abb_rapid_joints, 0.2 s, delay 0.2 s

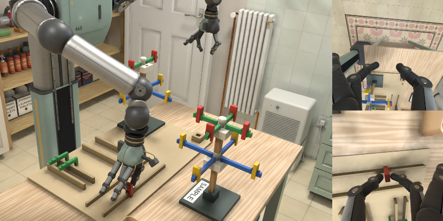R joints 95 27 -128 63 -64 13 -143, 641 -333 62, 0 -13 -99, 2 -99 13, 15, tips 0 -19 144, 23 103 129, 0 14 145, -23 102 130. L joints 145 56 -144 107 -78 25 -50, 478 403 296, -1 -1 -100, 100 1 -1, 39, tips 0 29 145, 23 -102 129, 0 -27 147, -23 -103 129. Torso joints 821. Base. Camera 1214 -1026 795, -49 74 -46, 82 57 6
T_ROB_R: MoveAbsJ [94.8,27.4,-127.6,63.1,-64.0,13.1,-142.7], vmax, fine, tool0;
T_ROB_R: g_MoveTo 15.2;
T_ROB_R: Set_thumb [0.0,-19.0,144.1];
T_ROB_R: Set_index [23.0,103.0,128.8];
T_ROB_R: Set_middle [0.0,13.9,144.7];
T_ROB_R: Set_ring [-23.0,101.6,130.2];
T_ROB_L: MoveAbsJ [145.2,56.1,-144.0,107.3,-77.7,25.3,-49.6], vmax, fine, tool0;
T_ROB_L: g_MoveTo 38.9;
T_ROB_L: Set_thumb [0.0,29.1,144.7];
T_ROB_L: Set_index [23.0,-102.3,129.2];
T_ROB_L: Set_middle [0.0,-27.4,146.6];
T_ROB_L: Set_ring [-23.0,-102.6,129.2];
Set_torso [820.9];
Set_base [0.0,0.0,0.0];

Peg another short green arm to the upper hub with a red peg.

T_ROB_R: MoveAbsJ [94.8,27.5,-127.5,63.3,-64.1,13.0,-142.6], vmax, fine, tool0;
T_ROB_R: g_MoveTo 23.5;
T_ROB_R: Set_thumb [0.0,-21.2,145.4];
T_ROB_R: Set_index [23.0,102.7,129.5];
T_ROB_R: Set_middle [0.0,19.7,146.8];
T_ROB_R: Set_ring [-23.0,102.2,128.6];
T_ROB_L: g_MoveTo 39.5;
T_ROB_L: Set_thumb [0.0,29.8,145.3];
T_ROB_L: Set_index [23.0,-102.5,129.0];
T_ROB_L: Set_middle [0.0,-27.8,146.7];
T_ROB_L: Set_ring [-23.0,-102.6,129.0];
Set_base [-0.1,0.0,0.0];
